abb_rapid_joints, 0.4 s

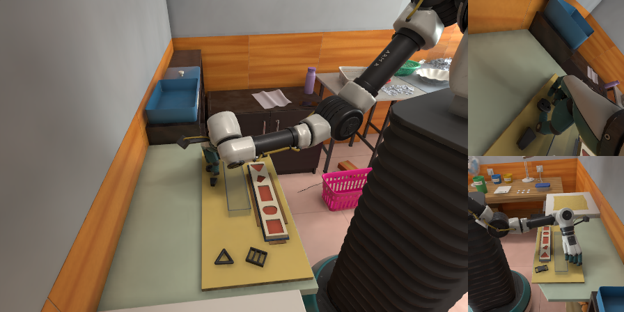R joints 31 7 59 -32 -91 91, 513 -398 865, 0 0 -100, -7 -100 0, 24, tips 16 20 106, 17 74 107, 6 44 74, -10 40 66, -21 39 60. Torso joints 426. Base. Camera 714 219 1371, -34 -74 -58, -90 43 -2
MoveAbsJ [31.0,6.7,59.5,-31.5,-90.8,90.5], vmax, fine, tool0;
g_MoveTo 23.8;
Set_thumb [16.3,19.9,106.3];
Set_index [16.5,73.8,107.5];
Set_middle [6.3,43.7,74.3];
Set_ring [-9.7,40.0,66.3];
Set_little [-21.2,39.1,59.5];
Set_torso [426.3];
Set_base [0.0,0.0,0.0];

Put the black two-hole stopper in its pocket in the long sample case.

MoveAbsJ [30.8,6.5,58.5,-31.8,-89.6,91.3], vmax, fine, tool0;
g_MoveTo 22.6;
Set_thumb [16.8,21.9,106.3];
Set_index [17.0,70.8,107.4];
Set_middle [6.3,43.7,74.2];
Set_ring [-9.7,40.1,66.5];
Set_little [-20.5,39.1,60.0];
Set_base [0.0,0.2,0.0];
